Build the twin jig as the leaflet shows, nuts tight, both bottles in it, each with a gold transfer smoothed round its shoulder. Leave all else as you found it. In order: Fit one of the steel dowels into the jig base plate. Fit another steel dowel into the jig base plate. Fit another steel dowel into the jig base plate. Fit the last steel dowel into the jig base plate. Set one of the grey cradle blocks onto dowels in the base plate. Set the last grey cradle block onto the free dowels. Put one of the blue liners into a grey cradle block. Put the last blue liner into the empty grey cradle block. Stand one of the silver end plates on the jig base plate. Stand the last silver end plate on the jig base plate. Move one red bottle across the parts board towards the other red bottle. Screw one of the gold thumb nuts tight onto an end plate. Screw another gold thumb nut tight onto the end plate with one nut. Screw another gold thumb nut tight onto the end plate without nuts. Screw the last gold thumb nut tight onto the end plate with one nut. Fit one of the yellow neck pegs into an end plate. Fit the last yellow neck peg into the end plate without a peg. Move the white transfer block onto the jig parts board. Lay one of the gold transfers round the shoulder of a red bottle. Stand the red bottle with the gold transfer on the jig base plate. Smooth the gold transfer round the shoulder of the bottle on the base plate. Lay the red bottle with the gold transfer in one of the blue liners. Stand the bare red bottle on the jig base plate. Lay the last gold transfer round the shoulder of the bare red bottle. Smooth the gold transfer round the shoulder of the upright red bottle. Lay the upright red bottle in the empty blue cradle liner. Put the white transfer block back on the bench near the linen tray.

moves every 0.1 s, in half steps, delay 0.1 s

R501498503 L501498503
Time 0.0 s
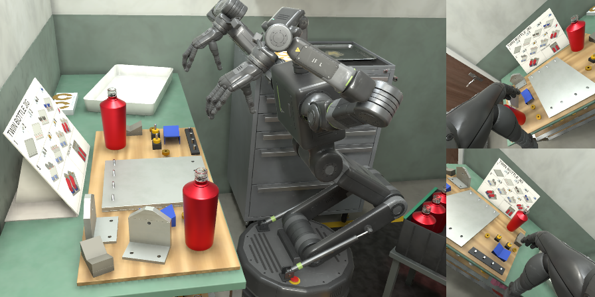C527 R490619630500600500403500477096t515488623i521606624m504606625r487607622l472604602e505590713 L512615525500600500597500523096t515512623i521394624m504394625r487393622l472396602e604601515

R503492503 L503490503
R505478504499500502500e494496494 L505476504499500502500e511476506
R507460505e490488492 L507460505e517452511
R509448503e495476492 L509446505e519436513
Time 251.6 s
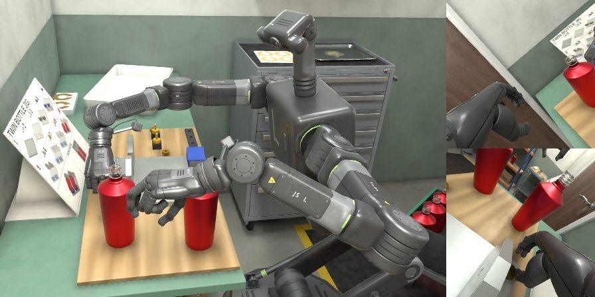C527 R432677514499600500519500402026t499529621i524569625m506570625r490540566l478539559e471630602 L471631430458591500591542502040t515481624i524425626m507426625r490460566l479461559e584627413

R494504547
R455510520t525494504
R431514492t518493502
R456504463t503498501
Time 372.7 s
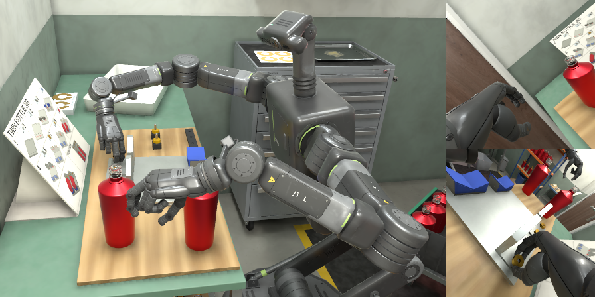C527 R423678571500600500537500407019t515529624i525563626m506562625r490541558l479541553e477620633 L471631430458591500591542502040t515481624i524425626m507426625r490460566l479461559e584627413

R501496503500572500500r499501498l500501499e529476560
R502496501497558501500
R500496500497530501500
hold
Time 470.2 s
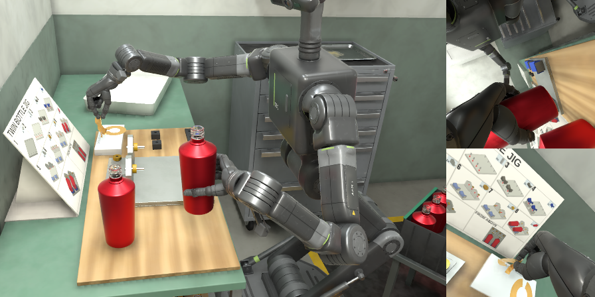C527 R404656601500600500401500487000t515539624i516553626m506544572r490541564l479539558e482631658 L492643479411534531467500406069t515497625i521413625m505413626r489413622l472395602e580671461

hold
hold
hold
hold
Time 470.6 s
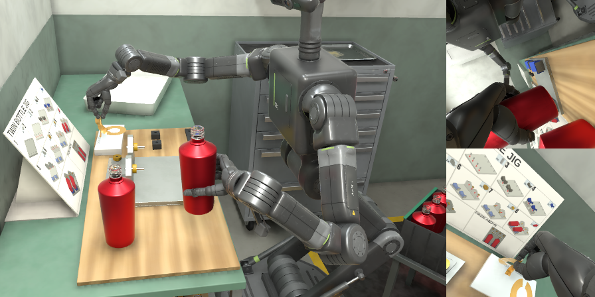C527 R404656601500600500401500487000t515539624i516553626m506544572r490541564l479539558e482631658 L492643479411534531467500406069t515497625i521413625m505413626r489413622l472395602e580671461

Lt501444486r500508499
hold
hold
hold
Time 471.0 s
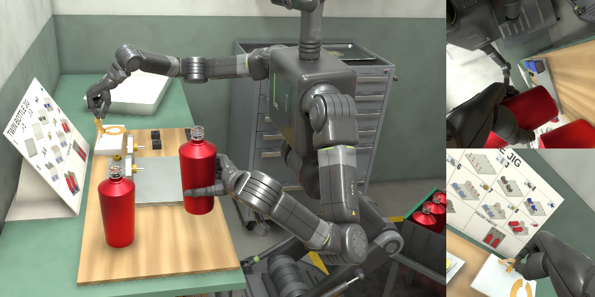C527 R404656601500600500401500487000t515539624i516553626m506544572r490541564l479539558e482631658 L492643479411534531467500406069t516497625i521413625m505413626r488413622l472396602e580671461

hold
hold
hold
hold
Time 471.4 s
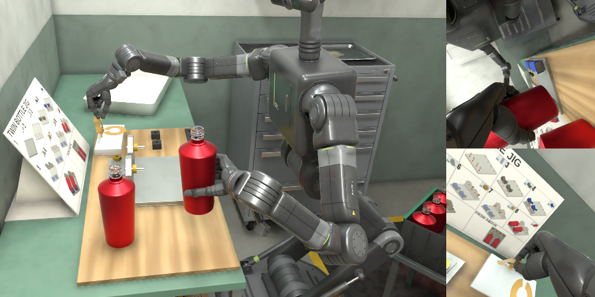C527 R404656601500600500401500487000t515539624i516553626m506544572r490541564l479539558e482631658 L492643479411534531467500406069t516497625i521413625m505413626r488413622l472396602e580671461

hold
hold
hold
hold
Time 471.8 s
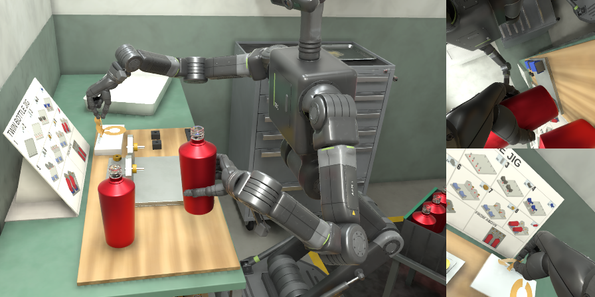C527 R404656601500600500401500487000t515539624i516553626m506544572r490541564l479539558e482631658 L492643479411534531467500406069t516497625i521413625m505413626r488413622l472396602e580671461

Lt499444486r500509500l501501501
hold
hold
hold
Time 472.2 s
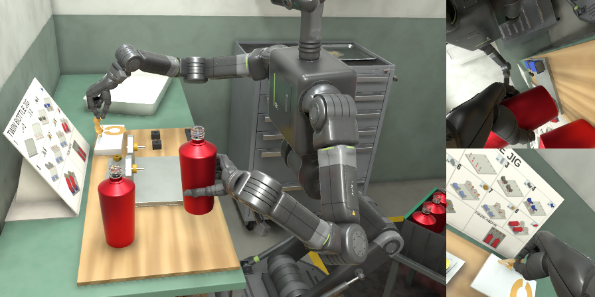C527 R404656601500600500401500487000t515539624i516553626m506544572r490541564l479539558e482631658 L492643479411534531467500406069t516497625i521413625m505413626r488413622l473397603e580671461

hold
hold
hold
hold
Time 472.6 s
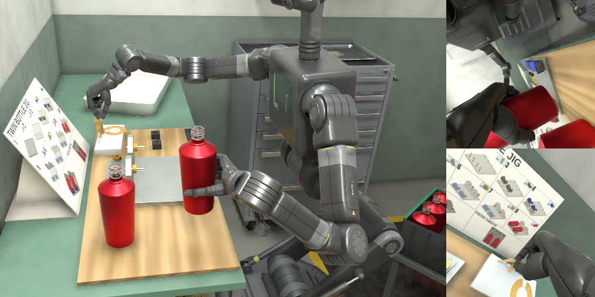C527 R404656601500600500401500487000t515539624i516553626m506544572r490541564l479539558e482631658 L492643479411534531467500406069t516497625i521413625m505413626r488413622l473397603e580671461

hold
hold
hold
Ll499500500
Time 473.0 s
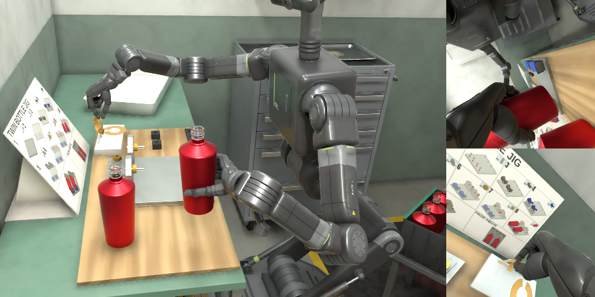C527 R404656601500600500401500487000t515539624i516553626m506544572r490541564l479539558e482631658 L492643479411534531467500406069t516497625i521413625m505413626r488413622l473397603e580671461

hold
hold
hold
hold
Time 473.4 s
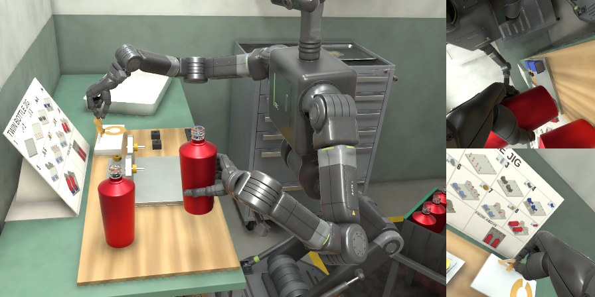C527 R404656601500600500401500487000t515539624i516553626m506544572r490541564l479539558e482631658 L492643479411534531467500406069t516497625i521413625m505413626r488413622l473396603e580671461

hold
hold
hold
hold
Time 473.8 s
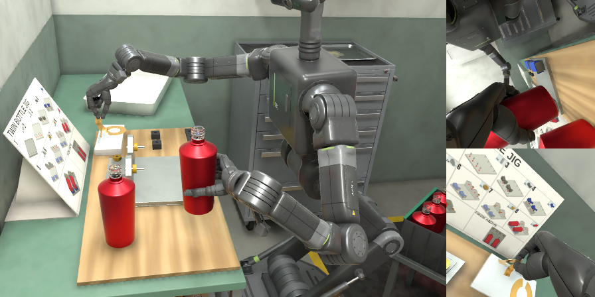C527 R404656601500600500401500487000t515539624i516553626m506544572r490541564l479539558e482631658 L492643479411534531467500406069t516497625i521413625m505413626r488413622l473396603e580671461

hold
hold
hold
hold
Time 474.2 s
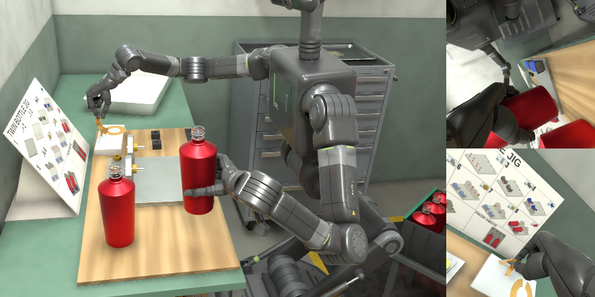C527 R404656601500600500401500487000t515539624i516553626m506544572r490541564l479539558e482631658 L492643479411534531467500406069t516497625i521413625m505413626r488413622l473396603e580671461

hold
hold
hold
hold
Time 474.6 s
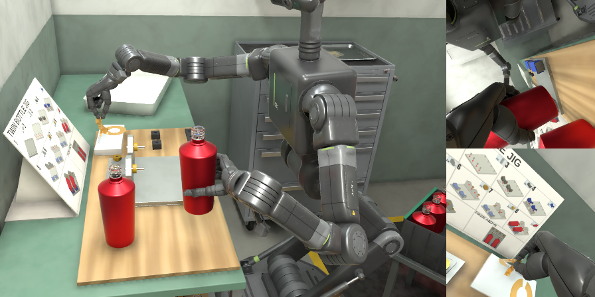C527 R404656601500600500401500487000t515539624i516553626m506544572r490541564l479539558e482631658 L492643479411534531467500406069t516497625i521413625m505413626r488413622l473396603e580671461

hold
hold
R501482503 L498486516502502494500
R502466501 L493476536505504487500
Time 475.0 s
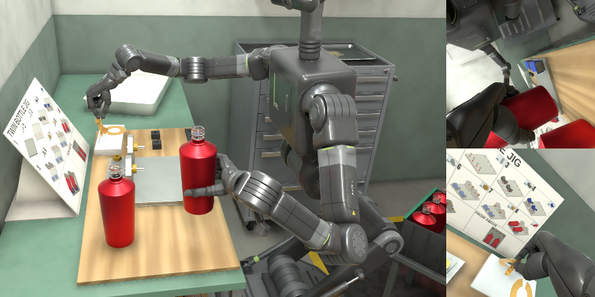C527 R404655601500600501401500487000t515539624i516553626m506544572r490541564l479539558e482630658 L492643480412535532466501406069t516497625i521413625m505413626r488413622l473396602e580670460

R503452497 L488470557509506480500
R507446492 L483472575514508473500
R509438486500498500500 L480470584515508469500
R513432481 L479470586516508468500t498444486l499499500
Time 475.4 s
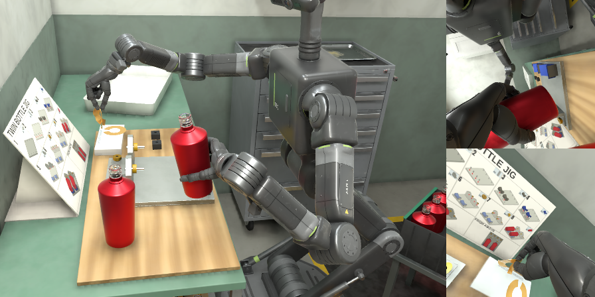C527 R405644599500600500401500487000t515539624i516553626m506544572r490541564l479539558e480626656 L488638495422548540463516408069t516497625i521413625m505413626r488413622l473396603e571666456

R515430478500498500500 L479470586516508468500
R515430478500498500500 L479470586518510468500
R515428478500498500500e487458478 L477470587518510468500
R514428479500498500500 L477470585517508470500r501508499l501501501
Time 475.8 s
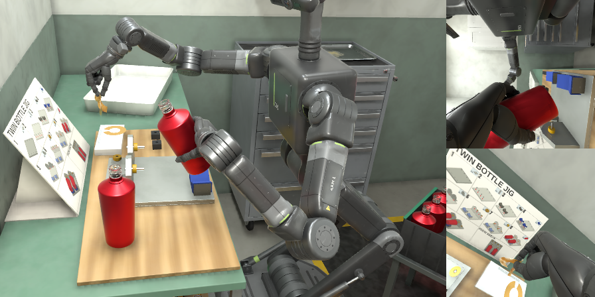C527 R408629594500600501401500485000t515539624i516553626m506544572r490541564l479539558e477618652 L483633513438559551464536414069t516497625i521413625m505413626r488413622l472396602e556663456

R515428478 L477470587518508468500
R515430478498498499500 L477470585518508468500
R515428478500496500500 L477472587516510468500
R515428478 L477472585515510469500
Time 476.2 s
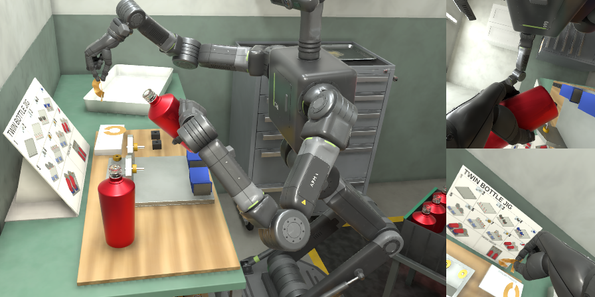C527 R410615589500600500401500483000t515539624i516553626m506544572r490541564l479539558e474609646 L478629532456565562470554422069t515497625i521413625m505413626r488413622l473396603e541661463

R515428476500498500500 L477472587517508470500
R515428476 L477472585517508470500
R516428478500498500500 L477474585518508468500
R516428478 L477472585518508468500
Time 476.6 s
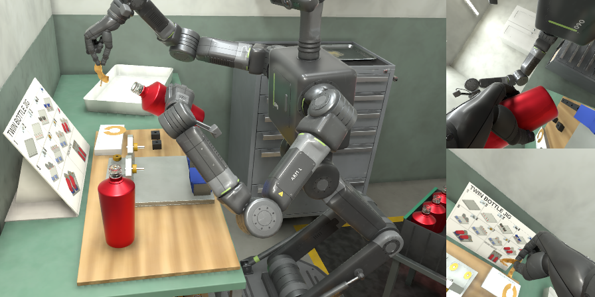C527 R413600584500600500402500482000t515539624i516553626m506544572r490541564l479539558e473600639 L474624551477565572479569431069t515497625i521413625m505413626r488413622l473396603e527660474

R515432478499498502500 L477474585515508469500l500499500
R515436478499498502500 L476474585515508469500
R513442481500498500500 L477474585517508470500e459486555
R510450484500498500500 L477474585517508470500e462472533
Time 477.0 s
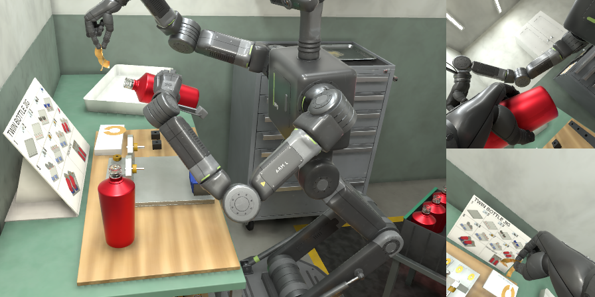C527 R415587580500600500402500481000t515539624i516553626m506544572r490541564l479539558e474590632 L469619570497559581493580441069t515498625i521413625m504413626r488413622l473396602e518658487

R509462488 L476470583515508469500t500444486l499501500e461466532
R508472490 L476462577515506471500e461472548
R506484494 L481442559512506479500e463470548
R505490498 L484422537509504486500t501443486l500501501e464456534
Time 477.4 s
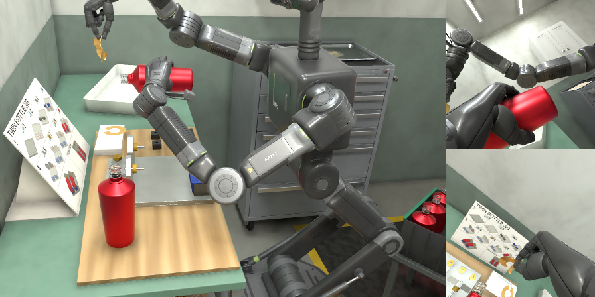C527 R416581578500600500402500480000t515539624i516553626m506544572r490541564l479539558e475585628 L464612586513549586508586449069t515498624i521414625m504414626r488413622l472398603e509652496

L491410514
R503496497 L494410500
L498426495m500517497r500509500l500498499
L498448495
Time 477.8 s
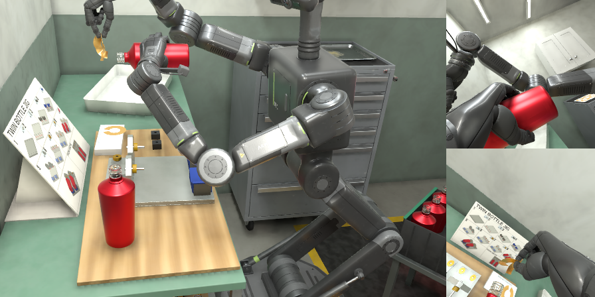C527 R416580578500600500402500480000t515539624i516553626m506544572r490541564l479539558e475585628 L462595588515547587510587451069t515498625i521414625m504414626r488413622l472398603e503641498

L499468496
L501480498
hold
hold
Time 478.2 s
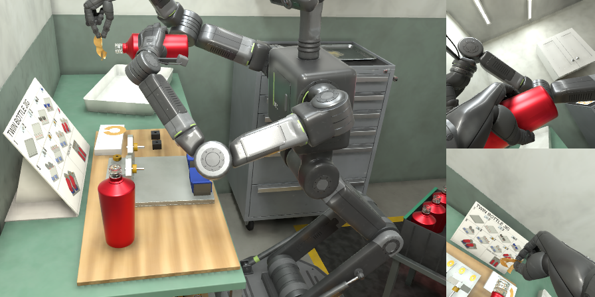C527 R416580578500600500402500480000t515539624i516553626m506544572r490541564l479539558e475585628 L462591588515547587510587451069t515498625i521414625m504414626r488413622l472396602e502638499

hold
hold
hold
Lt502443486r501508499l499499499
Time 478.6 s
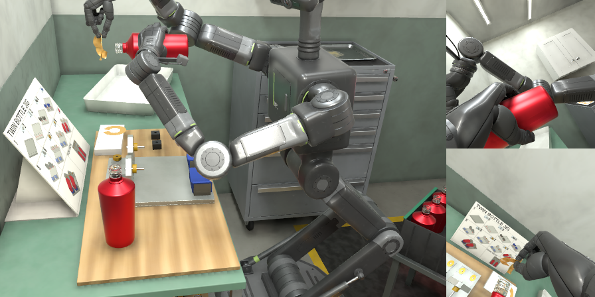C527 R416580578500600500402500480000t515539624i516553626m506544572r490541564l479539558e475585628 L462591588515547587510587451069t515498625i521414625m504414626r488413622l472396602e502638499

hold
R505496498 L506496494
Ll499500500
hold
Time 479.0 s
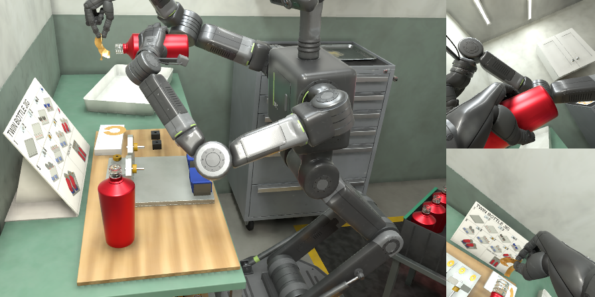C527 R416580578500600500402500480000t515539624i516553626m506544572r490541564l479539558e475585628 L462591587515547587510587451069t515498625i521414625m504414626r488414622l472397603e502639498

hold
R503498497
hold
hold
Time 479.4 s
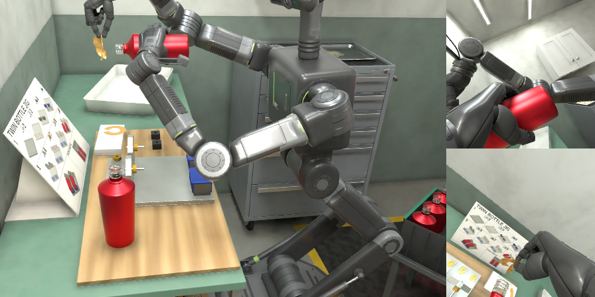C527 R416580577500600500402500480000t515539624i516553626m506544572r490541564l479539558e476585628 L462591587515547587510587451069t515498625i521414625m504414626r488414622l472398604e502639498

hold
hold
hold
hold
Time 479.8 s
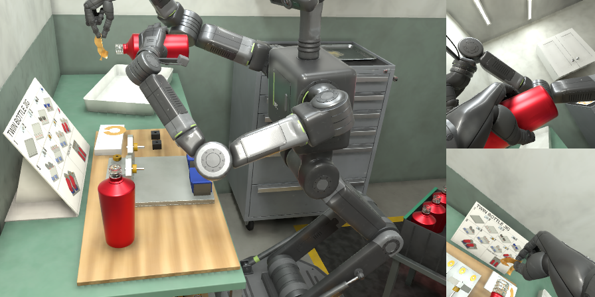C527 R416580577500600500402500480000t515539624i516553626m506544572r490541564l479539558e475585628 L462591587515547587510587451069t515498625i521414625m504414626r488414622l472398604e502639498

hold
hold
hold
Ll500498499
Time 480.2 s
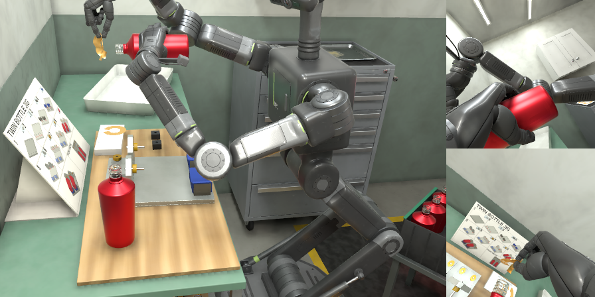C527 R416580577500600500402500480000t515539624i516553626m506544572r490541564l479539558e475585628 L462591587515547587510587451069t515498625i521414625m504414626r488414622l472398603e502639498

hold
hold
Ll500498498
Li500530496l500503502
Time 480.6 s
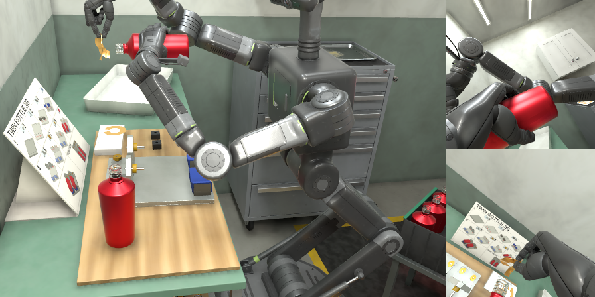C527 R416580577500600500402500480000t515539624i516553626m506544572r490541564l479539558e475585628 L462591587515547587510587451069t515498625i521414625m504414626r488413622l472396602e502639498

hold
hold
hold
hold
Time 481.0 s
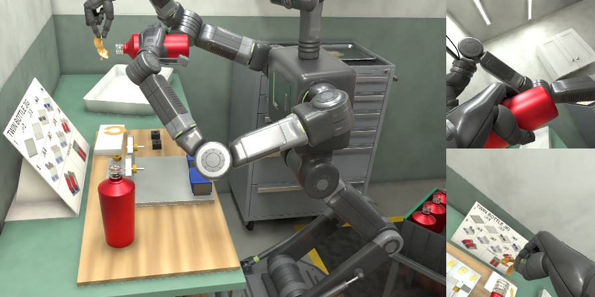C527 R416580577500600500402500480000t515539624i516553626m506544572r490541564l479539558e475585628 L462591587515547587510587451069t515498625i521414626m504414626r488414622l472398604e502639498

hold
hold
hold
hold
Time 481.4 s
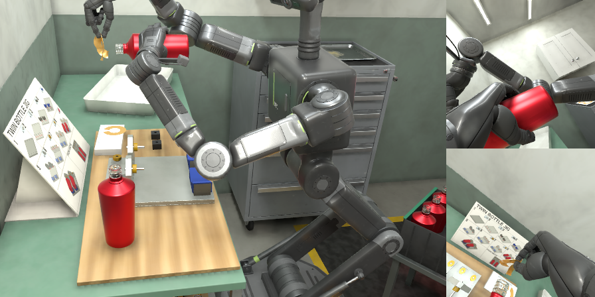C527 R416580577500600500402500480000t515539624i516553626m506544572r490541564l479539558e475585628 L462591587515547587510587451069t515498625i521414626m504414626r488414622l472398604e502639498

hold
hold
hold
hold
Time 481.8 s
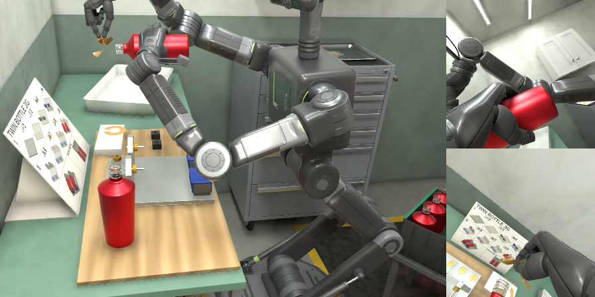C527 R416580577500600500402500480000t515539624i516553626m506544572r490541564l479539558e475585628 L462591587515547587510587451069t515498625i521414626m504414626r488414622l472398604e502639498

hold
hold
Li500530495l499500500
hold
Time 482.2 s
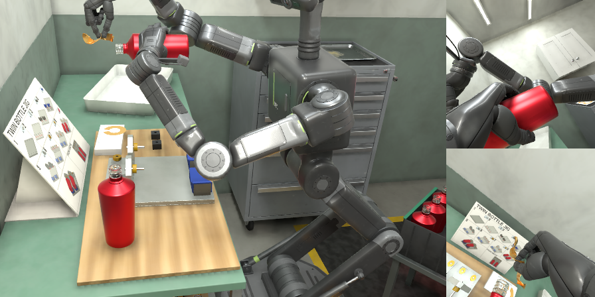C527 R416580577500600500402500480000t515539624i516553626m506544572r490541564l479539558e475585628 L462591587515547587510587451069t515498625i521414625m504414626r488414622l472398604e502639498

hold
Ll500498499
hold
hold
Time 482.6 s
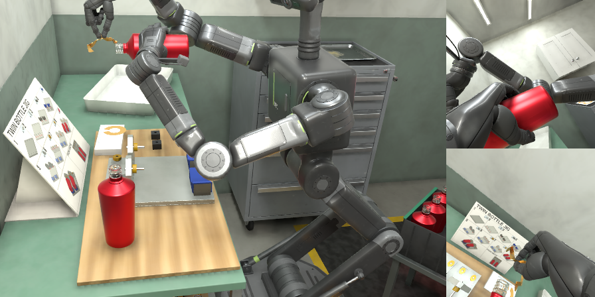C527 R416580577500600500402500480000t515539624i516553626m506544572r490541564l479539558e475585628 L462591587515547587510587451069t515498625i521414625m504414626r488413622l471396603e502639498

hold
hold
hold
hold
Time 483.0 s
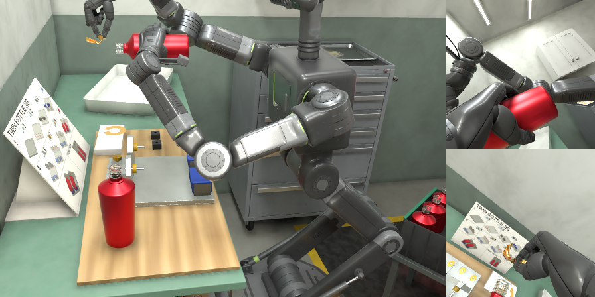C527 R416580577500600500402500480000t515539624i516553626m506544572r490541564l479539558e475585628 L462591587515547587510587451069t515498625i521414625m504414626r488413622l472396602e502639498

hold
hold
hold
hold
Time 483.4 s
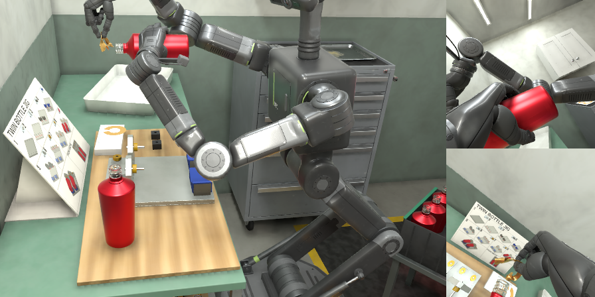C527 R416580577500600500402500480000t515539624i516553626m506544572r490541564l479539558e475585628 L462591587515547587510587451069t515498625i521414625m504414626r488413622l472396602e502639498

hold
hold
hold
hold
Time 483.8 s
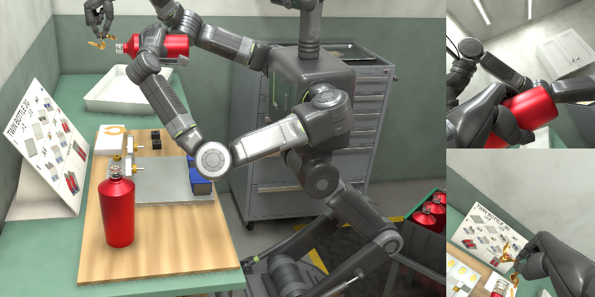C527 R416580577500600500402500480000t515539624i516553626m506544572r490541564l479539558e475585628 L462591587515547587510587451069t515498625i521414625m504414626r488413622l472396602e502639498

hold
hold
hold
hold
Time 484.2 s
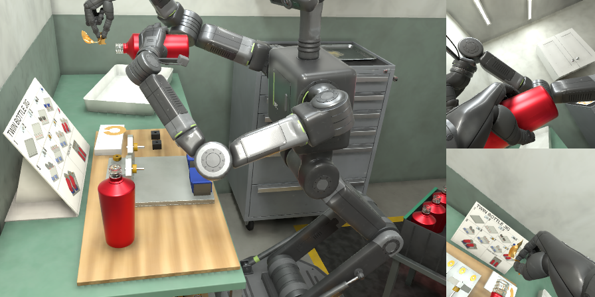C527 R416580577500600500402500480000t515539624i516553626m506544572r490541564l479539558e475585628 L462591587515547587510587451069t515498625i521414625m504414626r488413622l472396602e502639498

hold
hold
Lt503443486l501500500
hold
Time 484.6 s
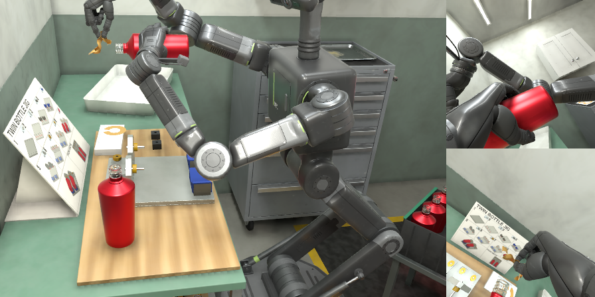C527 R416580577500600500402500480000t515539624i516553626m506544572r490541564l479539558e475585628 L462591587515547587510587451069t515498625i521414625m504414626r488413622l472396602e502639498

hold
Ll500503501
hold
hold
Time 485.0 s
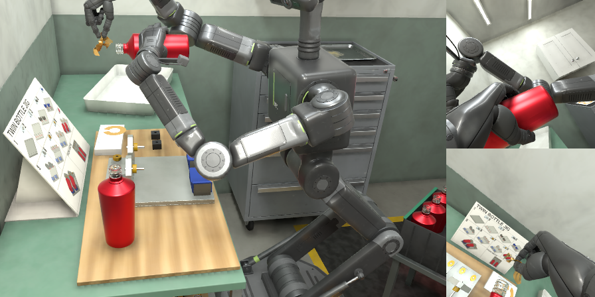C527 R416580577500600500402500480000t515539624i516553626m506544572r490541564l479539558e475585628 L462591587515547587510587451069t516498625i521414625m504414626r488414622l473399604e502639498

Lt502443486l500512505
Ll500517506
hold
Lt501442486i499530495r500509500l501506502
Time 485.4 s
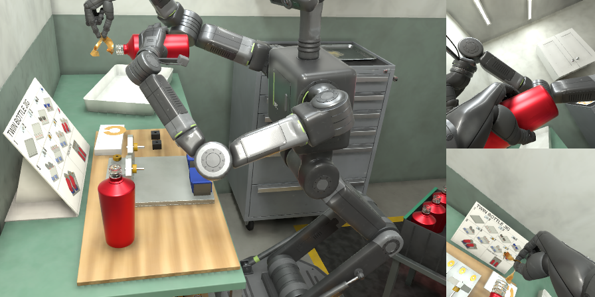C527 R416580577500600500402500480000t515539624i516553626m506544572r490541564l479539558e475585628 L462591587515547587510587451069t518498625i521414625m504415626r488415622l472411608e502639498

hold
Lt498442486
Lr501508499l502502501
hold
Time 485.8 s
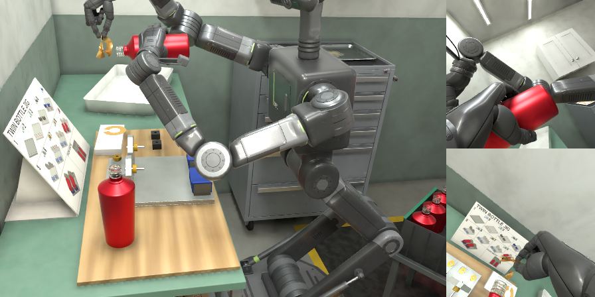C527 R416580577500600500402500480000t515539624i516553626m506544572r490541564l479539558e475585628 L462591587515547587510587451069t519498625i520414625m504415626r488415622l472409608e502639498

Lt497442485
hold
Lt496442485l502502501
hold
